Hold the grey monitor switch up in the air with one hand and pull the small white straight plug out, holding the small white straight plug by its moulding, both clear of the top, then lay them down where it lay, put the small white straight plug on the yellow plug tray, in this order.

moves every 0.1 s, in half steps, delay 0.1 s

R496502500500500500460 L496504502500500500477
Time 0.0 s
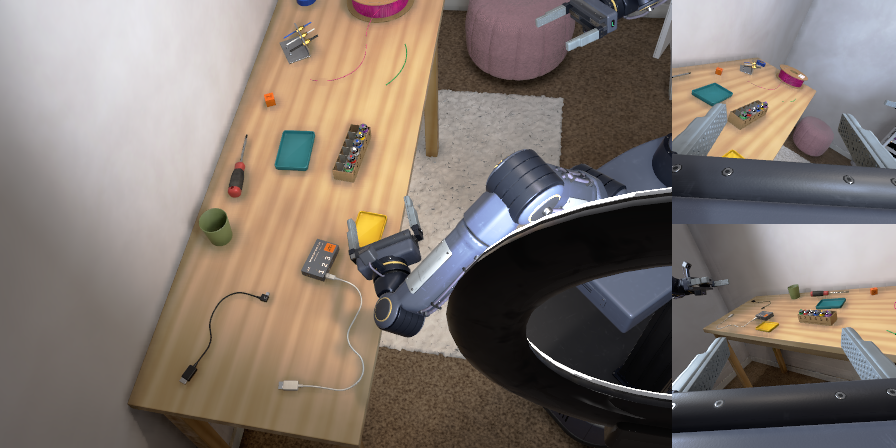C556 R583783551408507461462518591110e667718543 L482779439488507599593467513110e536725407

R492504497500500500460 L490510507497494499500
R480508489502500499460 L471518519491482500500
R470510481504500498500 L454522535483476497500
R465512476504500500500 L443524545475474493500
R461512471506500499460 L439522549472476491500
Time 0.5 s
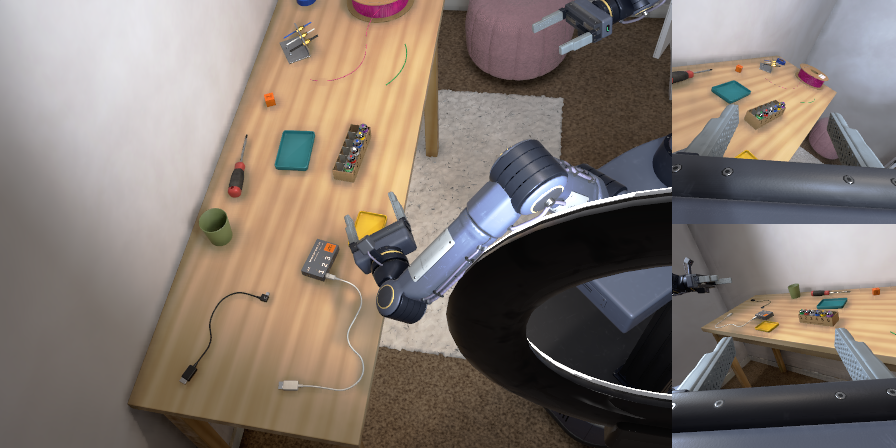C556 R580784548408508461462517591090e666719543 L477782445477515596590467527087e538723410

R455512467508498499460 L435520551467478490500
R453512464510498498461 L437520550467480490500
R452514465510500498500 L440520546466478493500
R452514465511500500500 L445520539467476495500
R451514463513498499500 L449518538468474497500
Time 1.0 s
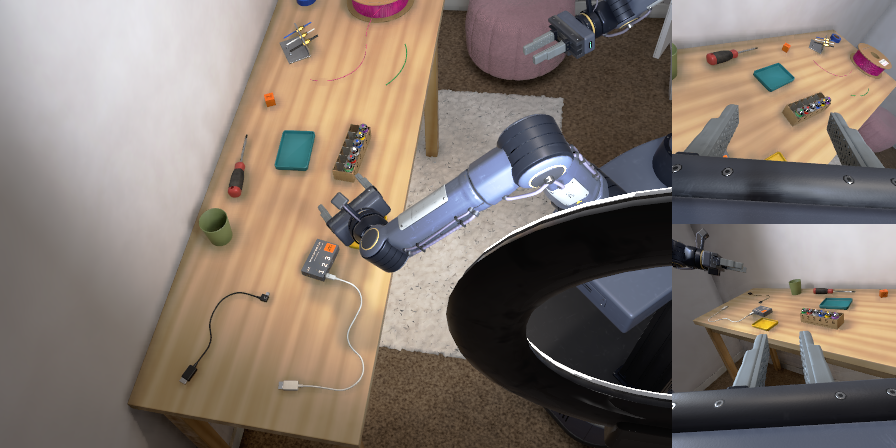C556 R569787539409512461462510592030e661719543 L462787458461542582580473553087e541717418

R452516465513498499500 L455520533473472499500
R451514463513498499500 L459522527474470501500
R451514463514498498500 L464522522477466502500
R451512463514498498500 L466520522479466503500
R452514465513498499500 L471520517482464504500
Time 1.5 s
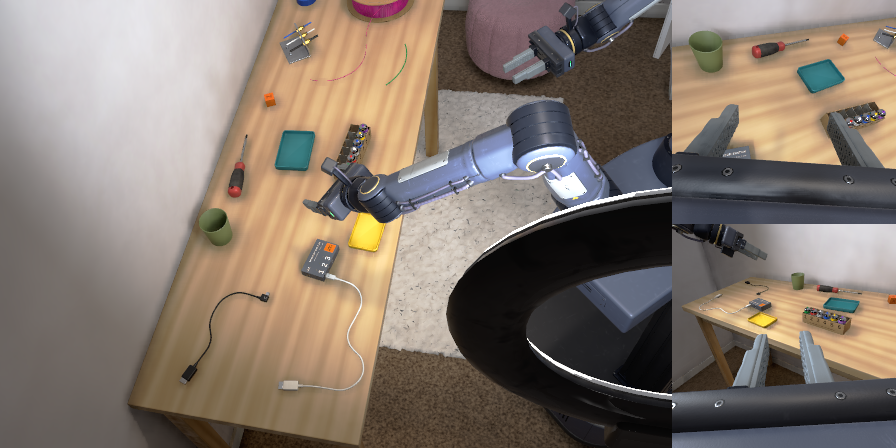C556 R556790529410517460460499592030e653720543 L452791465442558557563487577087e544715422

R451514463513498499500 L472518515485464505500
R460512469510500498500 L479512512488470503500
R471508480508500499500 L484508509493480503500
R479508487506500499500 L488504507496484502500
R482508488 L493508503496486500500e533480520
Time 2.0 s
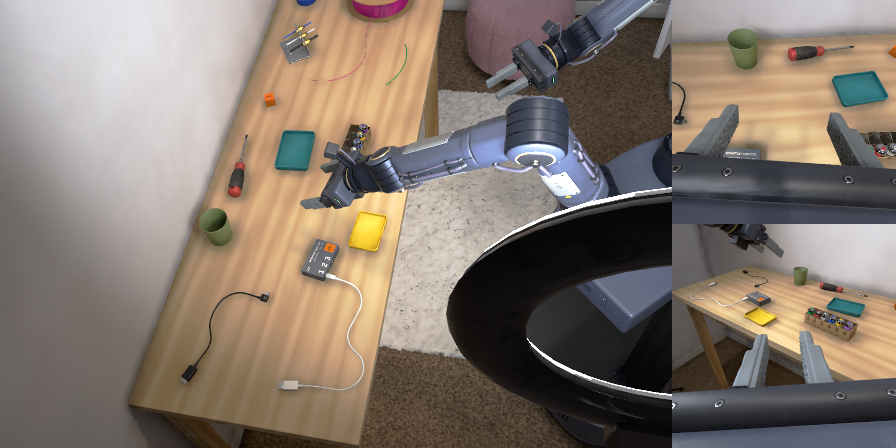C556 R547792521410521461459491591030e645720542 L448795468428561534542498591087e542715425

R481506487504500498500 L493508503496486500500e535478526
R479506487505498498500 L491506504496486502500e534482522
R470510481508498499500 L489514500495478502500
R458512470511498500500 L488520503493468503500
R452514465513500499500 L492526501492464501500
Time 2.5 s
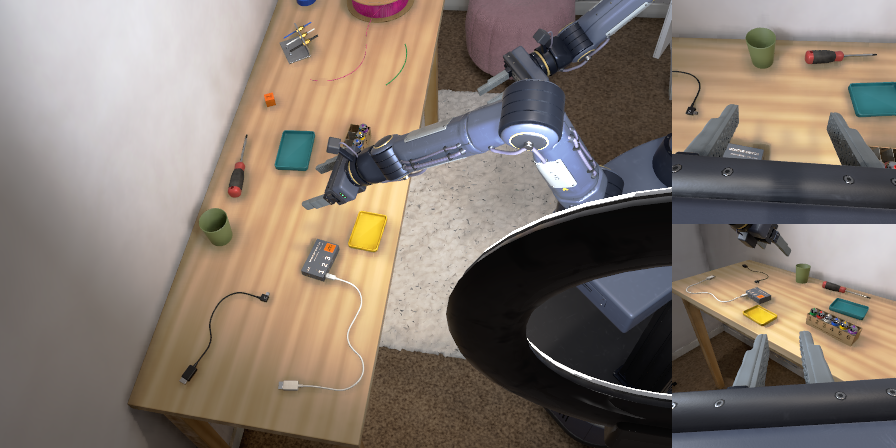C556 R541794516411524462458487590030e641721541 L447797469423561519526503596087e541714432

R451514463513500499500 L495524502493462503500
R451512463511498500500 L494524501493462503500
R452514465511498500500 L494524501495462504500
R450514465511500500500 L496524500497462503500
R452512465511500500500 L499524498497460503500
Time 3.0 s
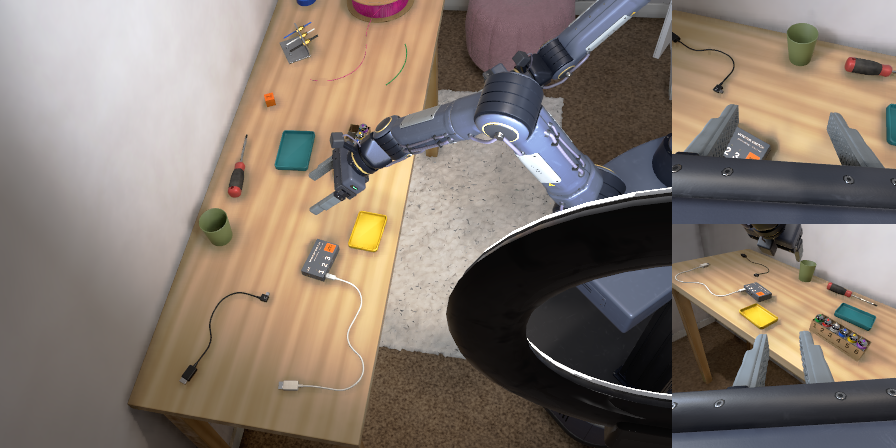C556 R529797506411529464457477587030e629723536 L446803469420558489492508599087e534717441

R452512465508500499500 L499524498497462503500
R450514465508500499500 L502524499499462503500
R449514464509500500500 L501526497501460502500
R452514465509500500500 L503526497501462502500
R452514465506500499500 L505526496502462504500
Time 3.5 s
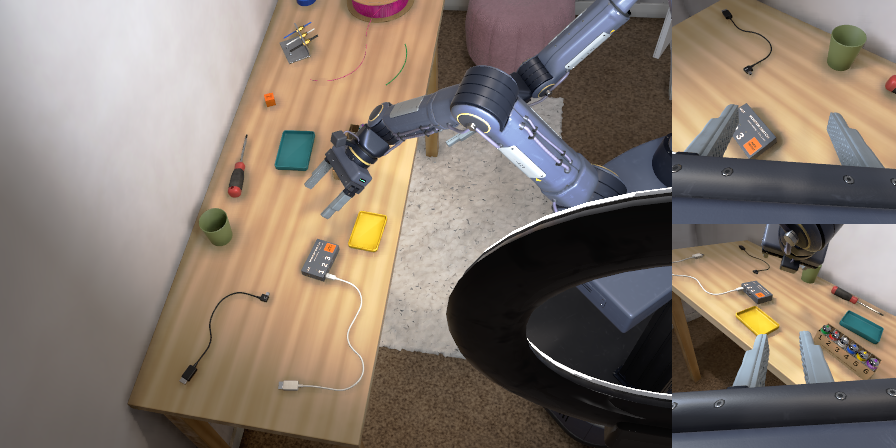C556 R517799496411531466457470585030e618725528 L447809467427556461458508590087e526723451

R449514464506500499500 L505526496502460504500
R450514465506502499500 L503528497501462502500
R451514463506502499500 L505530496503462501500
R451514463504500500500 L507530495505462502500
R452512466504500500500 L507530495505462502500
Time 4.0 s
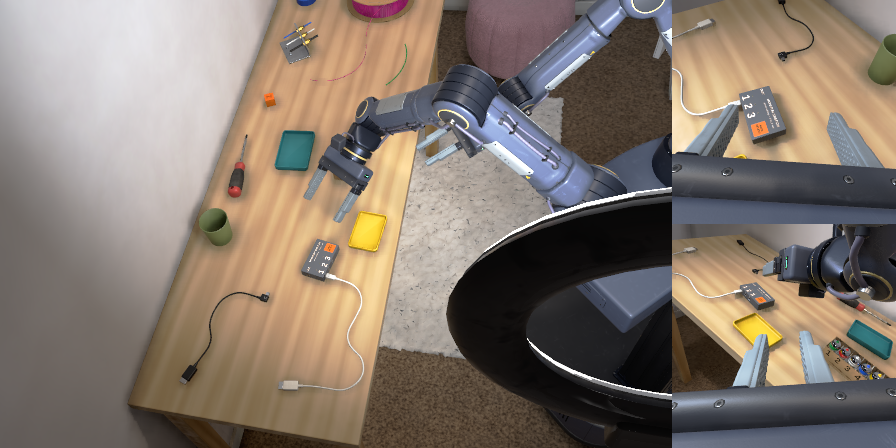C556 R505802487411534469457466584030e608729518 L449815466444556439429505570087e520732461

R455512467503502501500 L505532496505462502500
R458512470503502501500 L504536494504462500500
R463512475 L503542492504468500500
R470508481 L501544493504474500500
R482506488 L498530495503486501500
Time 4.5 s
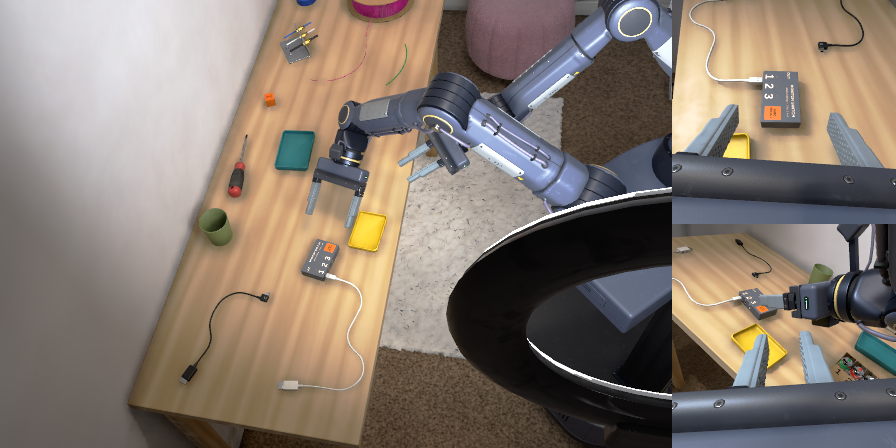C556 R495805479411534470458463583030e601734510 L451824464464558427410501544087e514741467

R491506495500500500500 L497514499501494502500
R494502501
hold
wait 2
R494506501 L495506502
R492508501 L491508504
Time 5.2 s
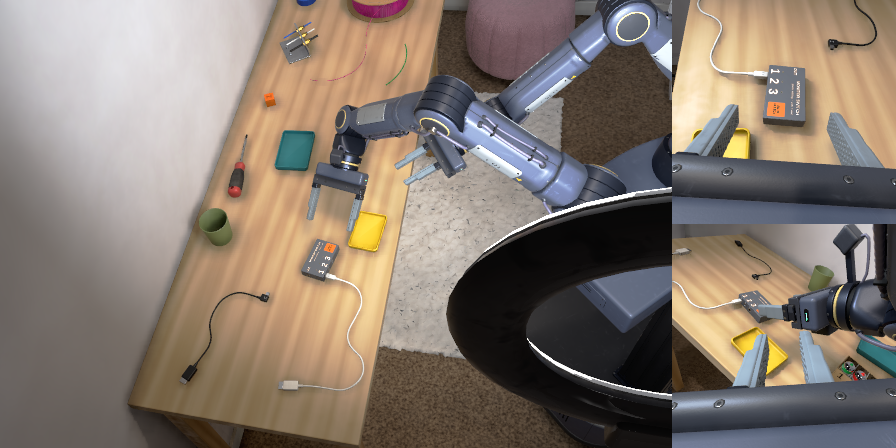C556 R494805478411534470459463583030e599735508 L452826463467559426408500540087e512744468

hold
hold
hold
L488516488
L482532473
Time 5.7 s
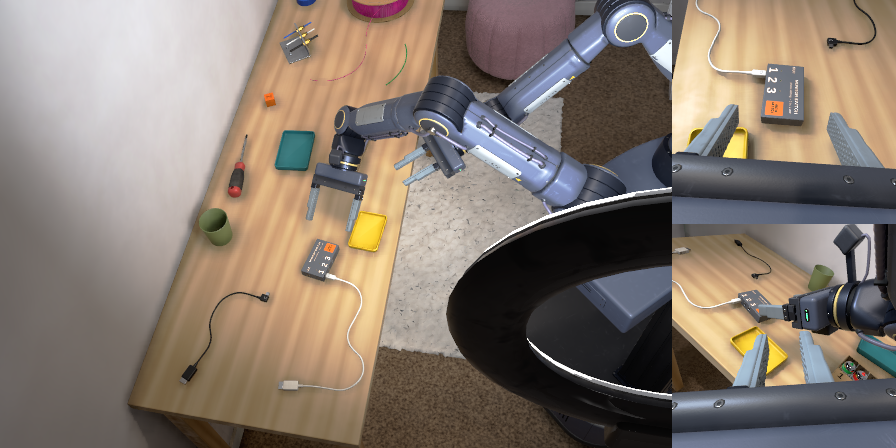C556 R493806478411534470459463583030e599736508 L451826463467559426408500540087e512745469

L479542463
L480542465
L482540469
L484534474
L487528481
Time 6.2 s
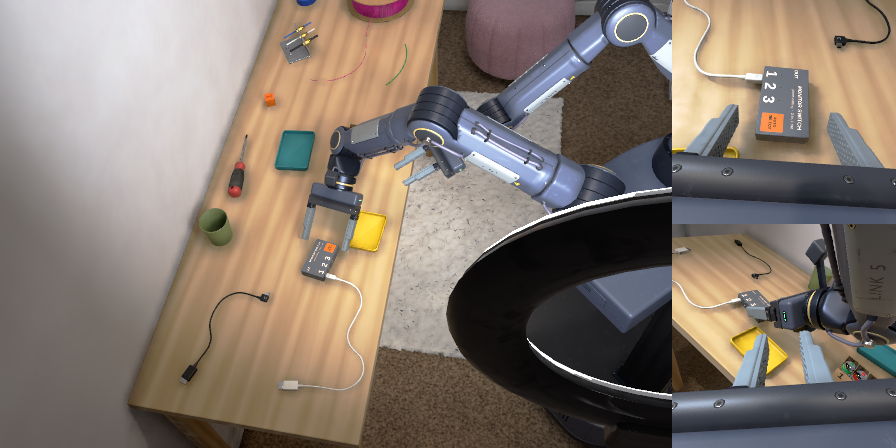C556 R493806478411534470459463583030e599736508 L447835455468559426408500540087e508749467

L491520489
L491514495
hold
hold
hold
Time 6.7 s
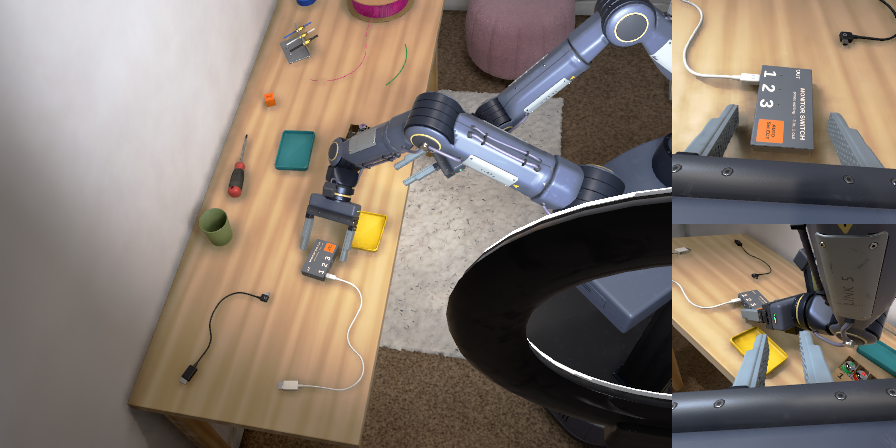C556 R493806478411534470459463583030e599736508 L446839452467559426408500540087e507752466

L496502502499500498460
L496504502499500498460
L495504502500500500460
L495504502500500500460
L496504502500500500460
L496504502500500500490
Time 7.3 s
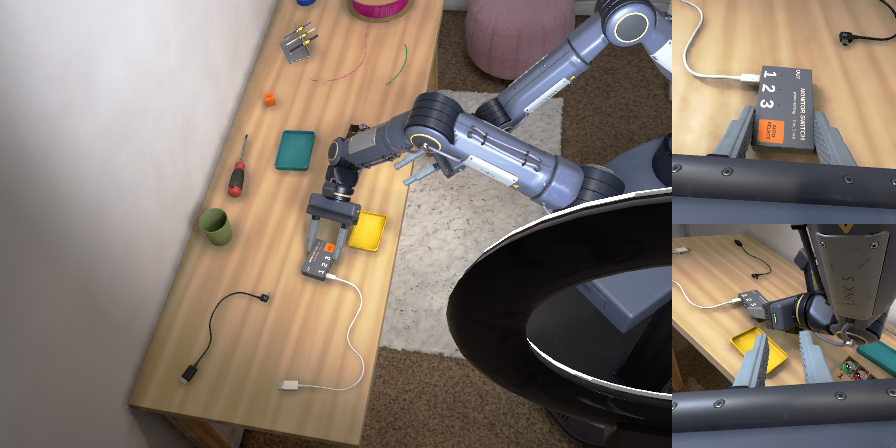C556 R493806478411534470459463583030e599736508 L446839452468559426408500540055e507752466

L496494502500500500490
L495478504500500500490
L495460509503494501500
L496448515505484502500
L496446521511476506500
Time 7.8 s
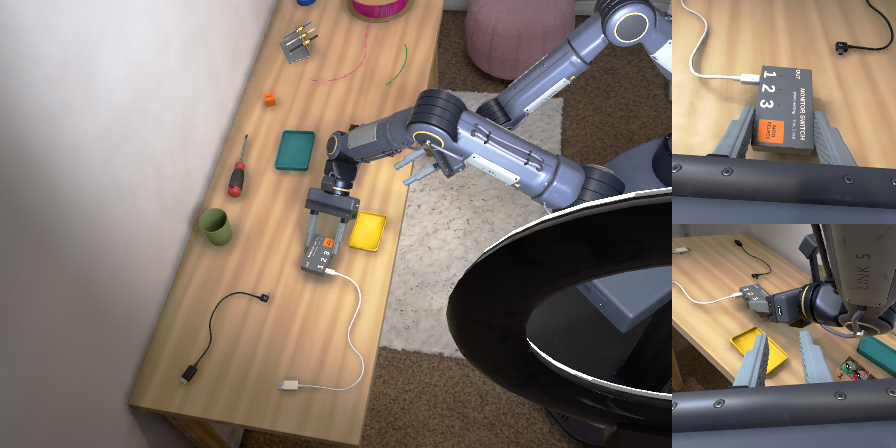C556 R493806478411534470459463583030e599736508 L446833453469560426407499537055e508749465

L499456522514470507500
L497464523514466507500
L497470523513466510500
R482506495501502497500 L496474526513466510500
R462508484500504491500 L498476525513466510500
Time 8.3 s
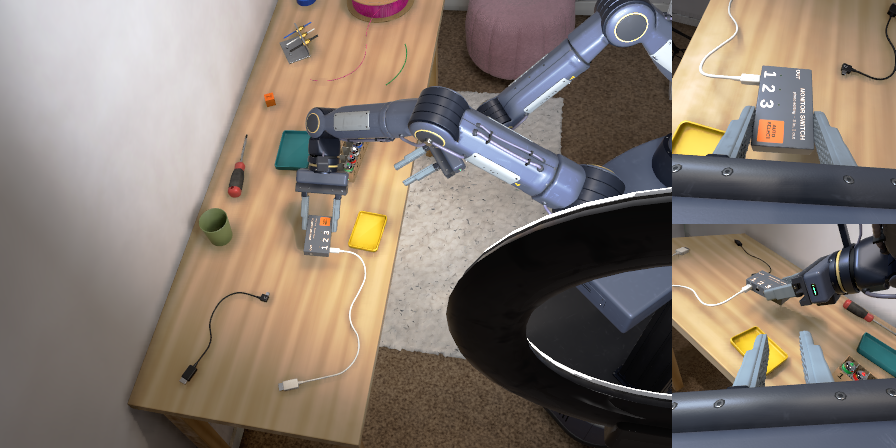C556 R493806478411534471459463583030e599736508 L447821458485567428401489510055e509747465

R440512474498506486500 L495480524514466511500
R424516466497508484500e481520456 L495482524512466512500
R422522462496510491500e477524429 L494480527512466512500
R430524456494508507500e480526400 L496480530512466512500
R444522461495504518500e489522396 L496480530509468511500
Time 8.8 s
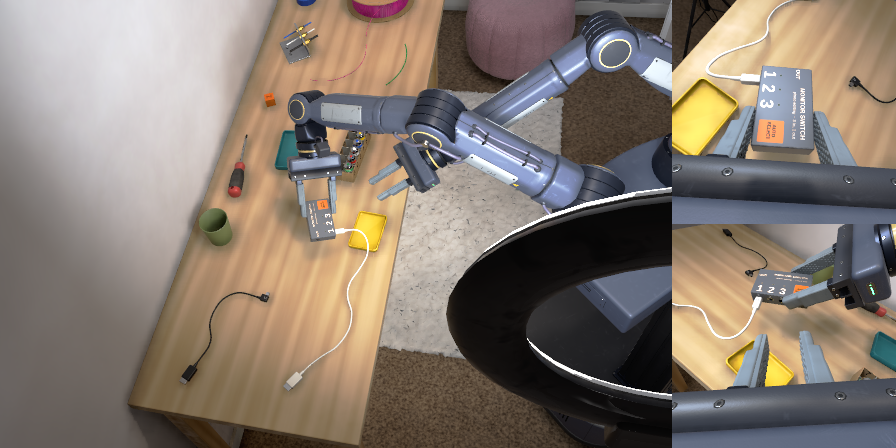C556 R478809471412541476462469587030e592745502 L447815465499575434405479477055e508750466

R457516473495502518500e497516418 L496482530509470511500
R469512485496502511500 L493486525506478508500
L493496514502490504500
R491504495
hold
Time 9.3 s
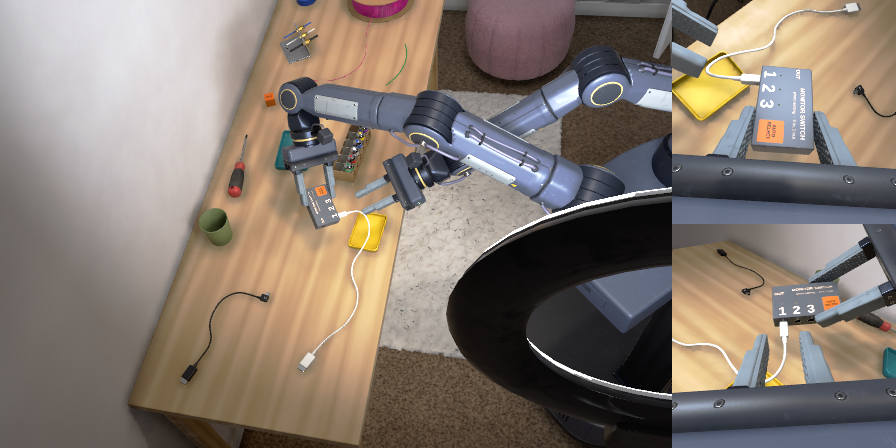C556 R471812466408531477467468589030e587755489 L448811470506579439413474458055e507753469

hold
hold
R479512496
R464520492
R456524489500498500500 L493502503
R455522487
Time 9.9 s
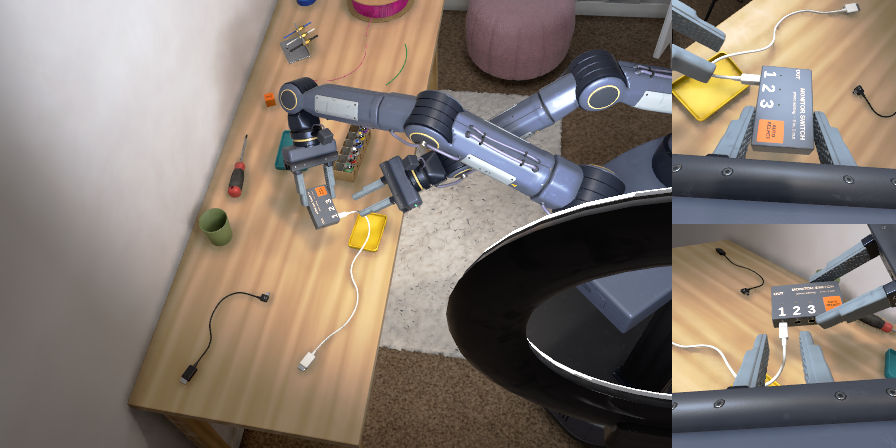C556 R468813466408531477467468589030e585758489 L448811470506579439413474459055e507753469

R460520489
R465516489
R470512491
R473510494
hold
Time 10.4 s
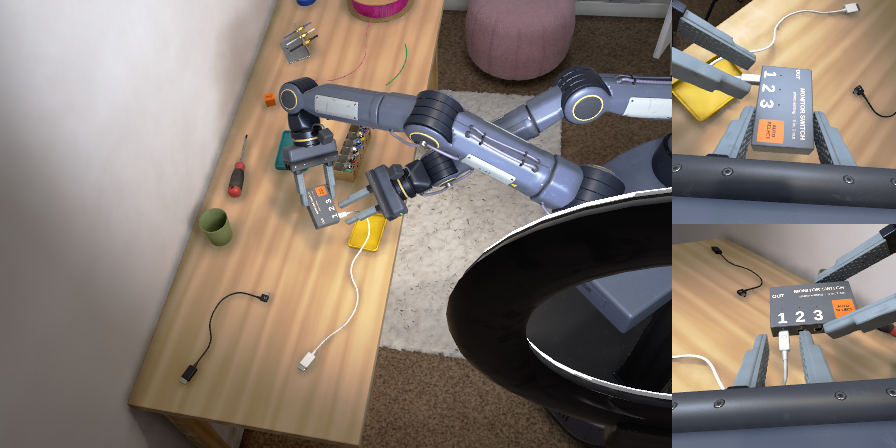C556 R460817464408531477468468589030e581771492 L448811470506579439413474459055e507753469

R483506497
hold
hold
R486504498499498498470
hold
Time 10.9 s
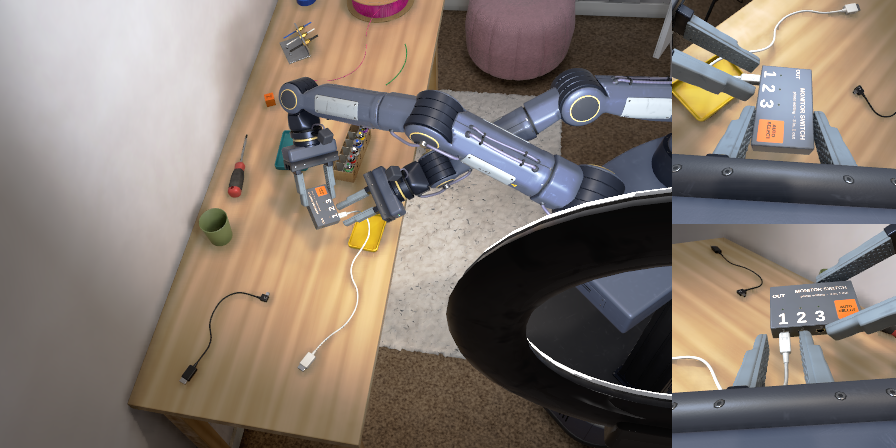C556 R459818464408531477467468589030e581773493 L448811470506579439413474459055e507753469

hold
hold
hold
hold
hold
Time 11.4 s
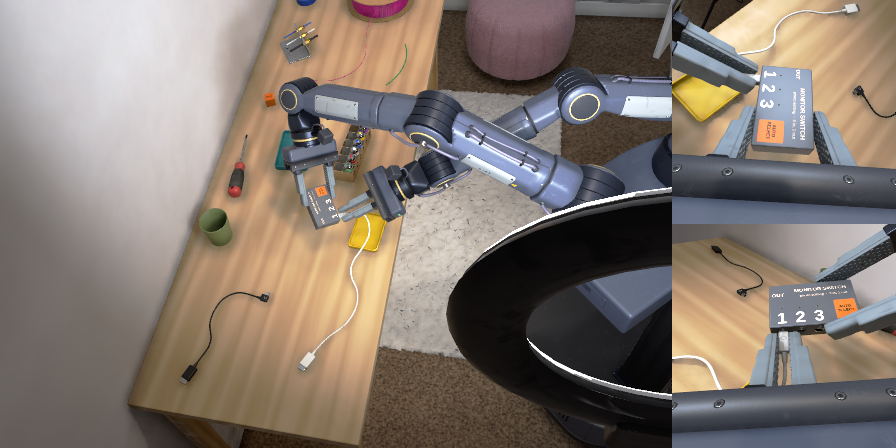C556 R460818464408531477467468589010e581773494 L448811470506579439413474459055e507753469

R488504499502498499500
R494506501
R500508504503496497500
R505510507504494494500
R512512512505492491500
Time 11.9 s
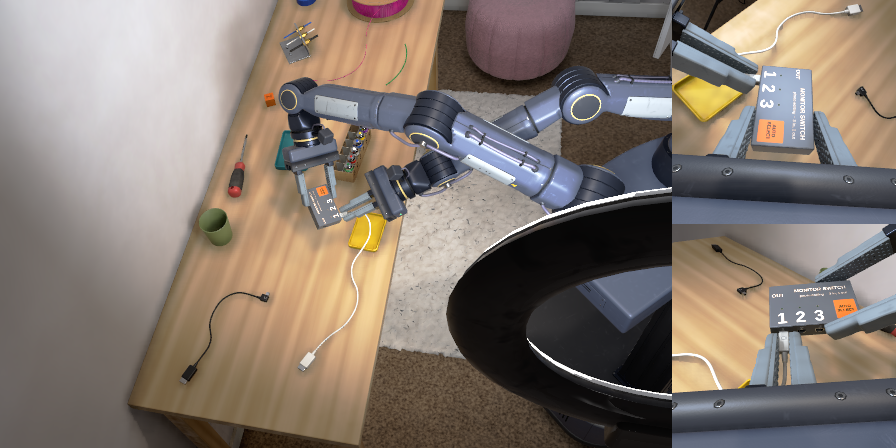C556 R461818464408532477466467588010e581771494 L449811470507579439413476458055e507753469

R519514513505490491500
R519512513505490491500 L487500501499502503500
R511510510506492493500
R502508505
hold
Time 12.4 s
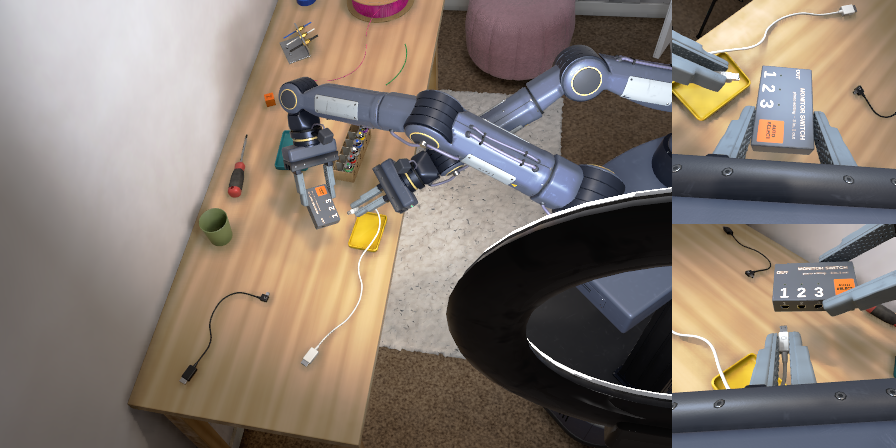C556 R467820468412538473459466585010e583766503 L448811470506579439413474458055e507753469

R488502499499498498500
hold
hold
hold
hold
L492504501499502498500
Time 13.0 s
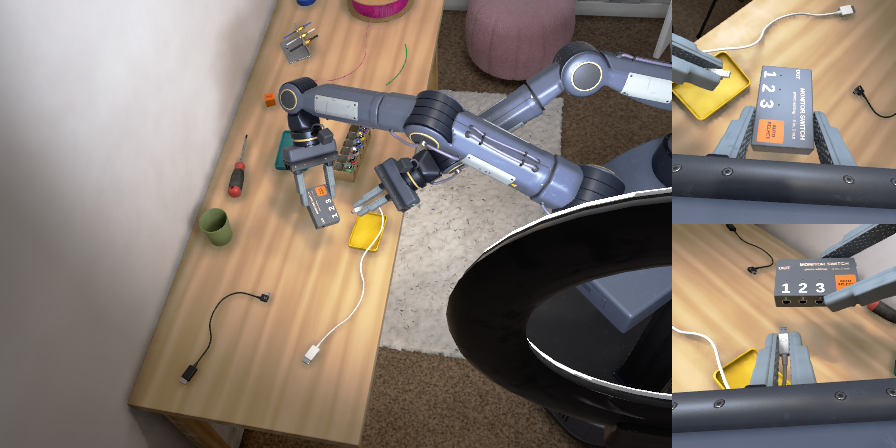C556 R468820468412539472458466584010e583765505 L448811470506579439413474458055e507753469

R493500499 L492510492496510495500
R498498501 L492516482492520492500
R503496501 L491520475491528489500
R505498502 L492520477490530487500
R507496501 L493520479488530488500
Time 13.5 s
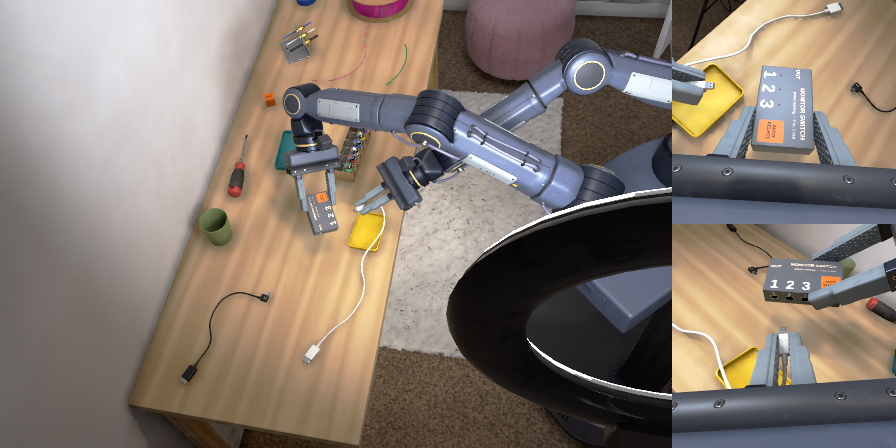C556 R470819468412539472458466584010e584762503 L448814466502576435407477471055e508751467

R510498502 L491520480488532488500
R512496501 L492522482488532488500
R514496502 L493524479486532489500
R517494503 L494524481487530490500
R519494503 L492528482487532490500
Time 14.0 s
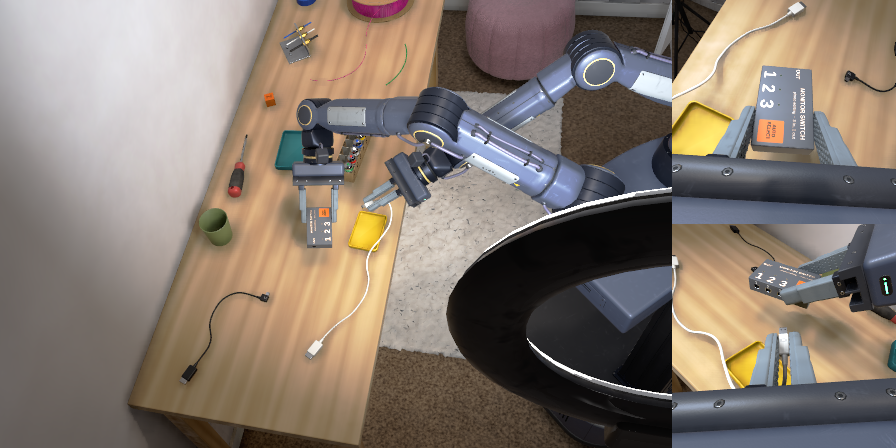C556 R474817469412539472458466584010e587755500 L447819460490569429401486500055e509748465

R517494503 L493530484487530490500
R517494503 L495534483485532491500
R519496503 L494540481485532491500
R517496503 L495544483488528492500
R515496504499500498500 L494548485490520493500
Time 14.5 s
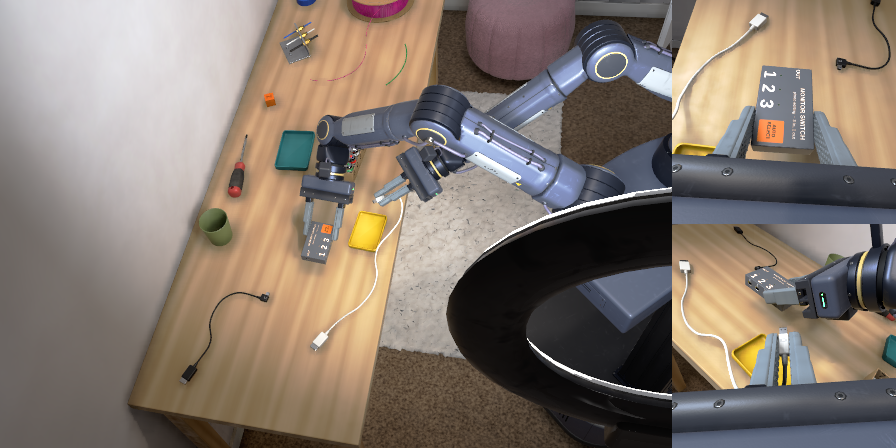C556 R481815470412539472458466584010e590747498 L447826455474562426405496530055e510746465

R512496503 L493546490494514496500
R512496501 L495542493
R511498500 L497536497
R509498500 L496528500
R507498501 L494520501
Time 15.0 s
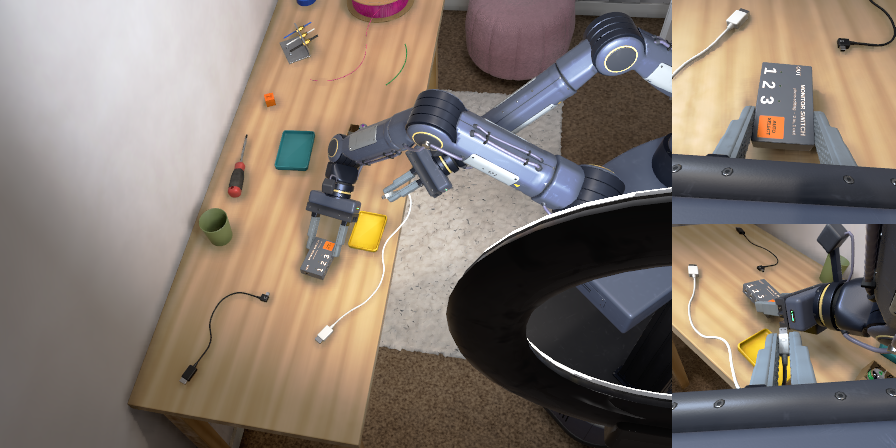C556 R486813471412539472458466584010e593742497 L446837452468559426408500540055e508750466

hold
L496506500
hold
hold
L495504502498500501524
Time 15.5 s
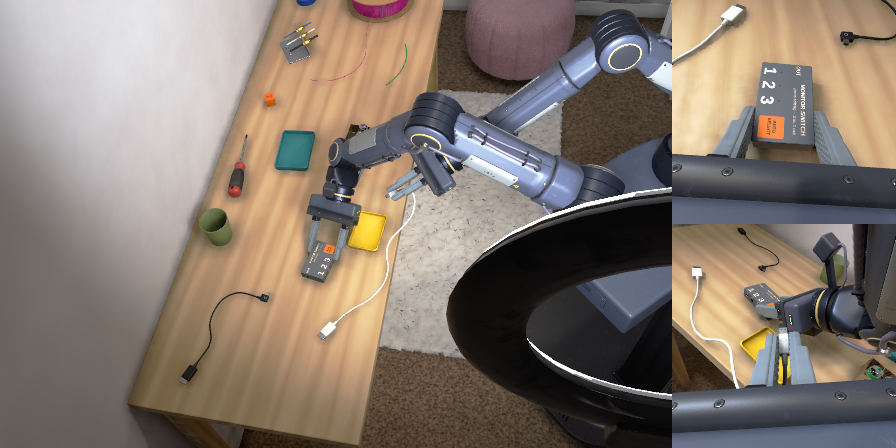C556 R488812471412539472458466584010e594741497 L446839452468559426408500540055e507751466

hold
hold
L496502502
hold
hold
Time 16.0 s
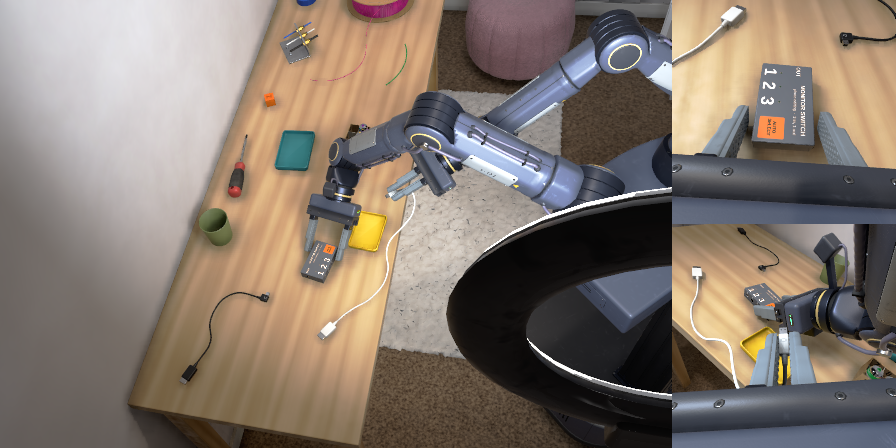C556 R488812471412539472458466584010e594741497 L446839452467558426408500540075e507752466

L496502502
L499490507
L500472515
L503456523
R494504501499500498500 L506444524
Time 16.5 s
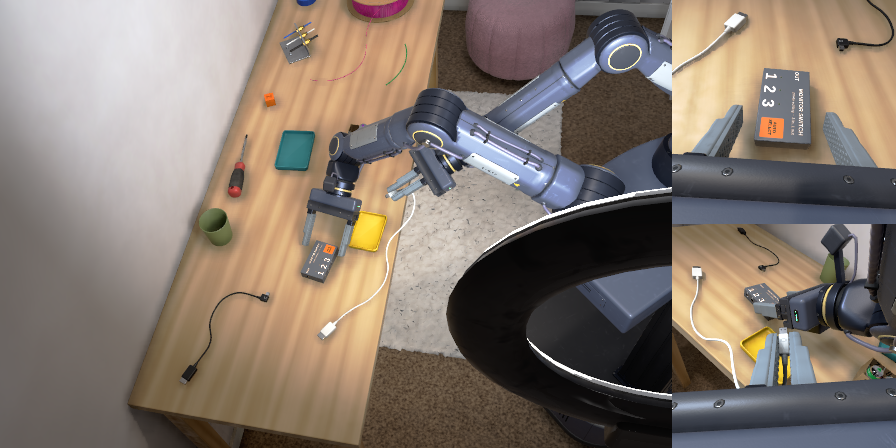C556 R488812471412539472458466584010e594741497 L447834453467558426408500540079e508749466

R481516495495506493500 L506434524
R464530492490512487500 L504430524
R456540489485516480500 L502438519
R454542490482518479500 L499452513
R455544487480520480500 L500474509
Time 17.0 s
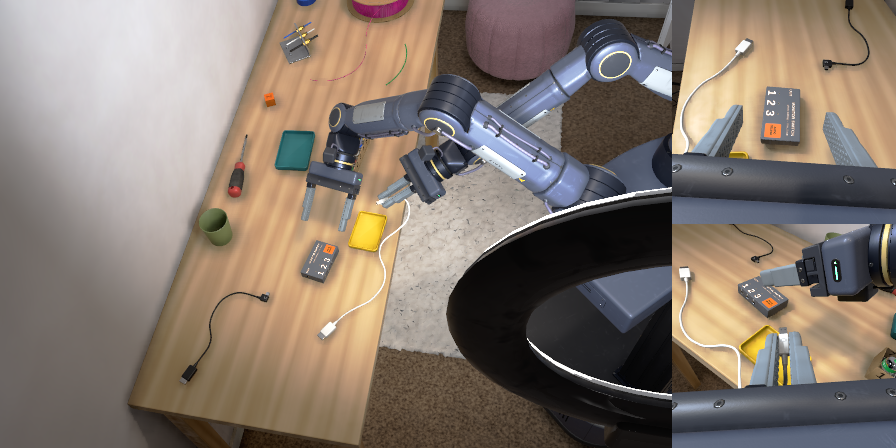C556 R481818469414546476463478590010e591746497 L449817459467558426409500540079e514740465

R457548486482520479500
R459552487483518481500 L496502502
R461554491485516485500
R468550492490510491500e491524484
R475546493496504495500
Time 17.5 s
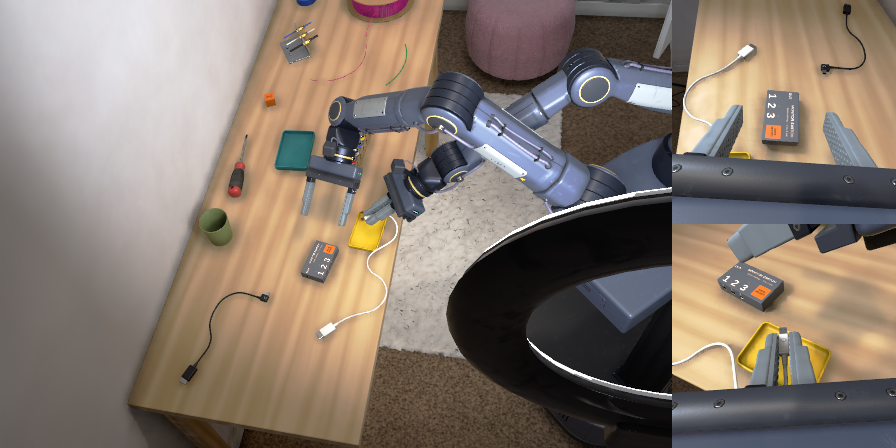C556 R472830467419556483477497597010e584762495 L450815459467558426409500540079e515738464

R482542495
R484534494499500498500
R487526495
R488520497
R490512498
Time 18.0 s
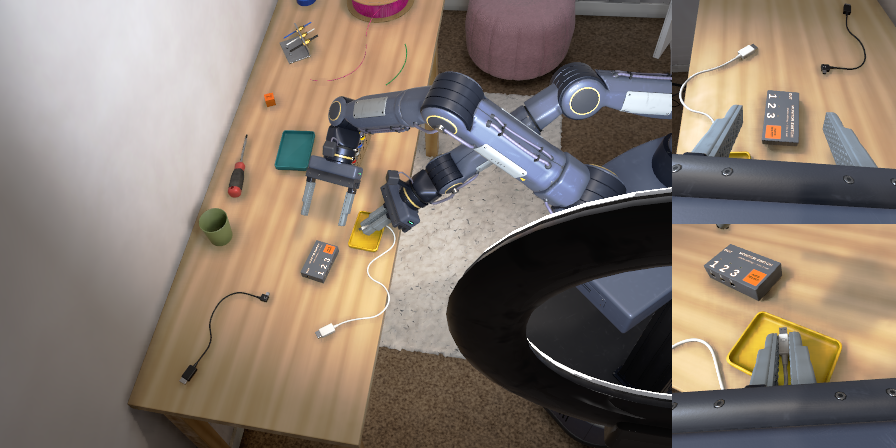C556 R470838467419557483479499598010e581771496 L450815459467558426408500540079e515738464

hold
hold
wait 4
R492504497
hold
hold
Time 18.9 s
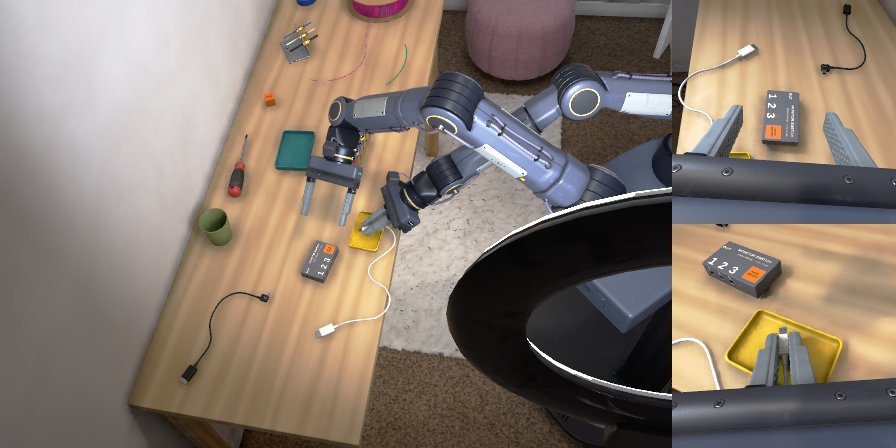C556 R471839467419557483479499598010e581772496 L450815459467558426408500540079e515738464

hold
R489504496500498500513
hold
hold
R490504498500500500500
hold
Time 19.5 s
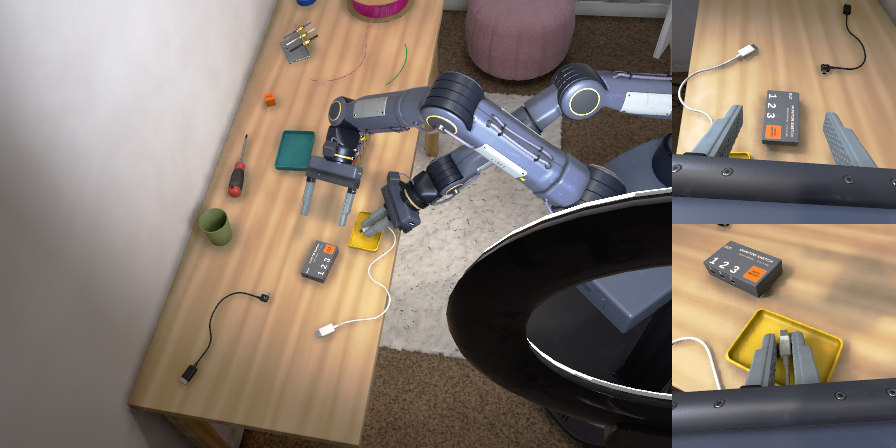C556 R471839466419557483478499598022e581772496 L450815459467558426408500540079e515738464

hold
R490494498
R496476500
R507456501
R524442505
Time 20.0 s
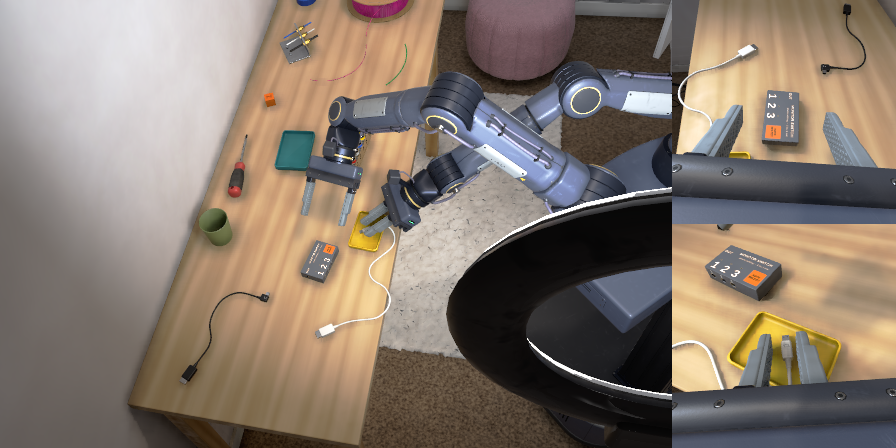C556 R471836467419556483479499598023e582769496 L450815459467558426408500540079e515738464

R542434510
R555434515
R555440515
R550450513
R533472510
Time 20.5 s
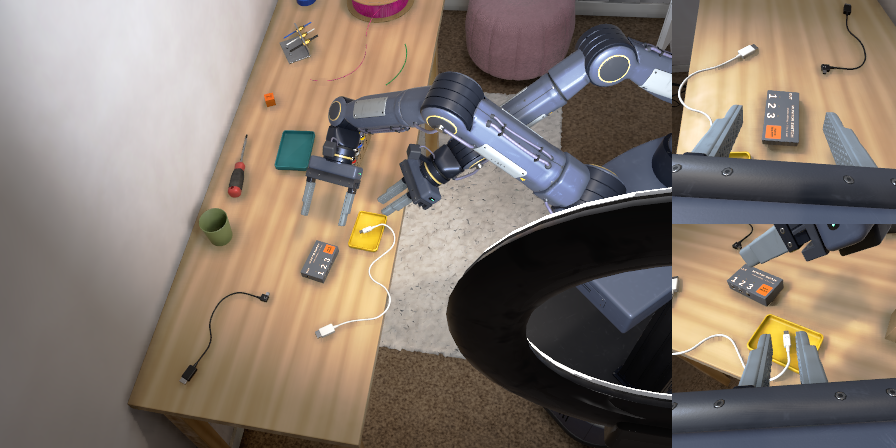C556 R484819469419556483478499598023e591746495 L450815459467558426408500540079e515738464

R515488504
hold
hold
hold
R493502499
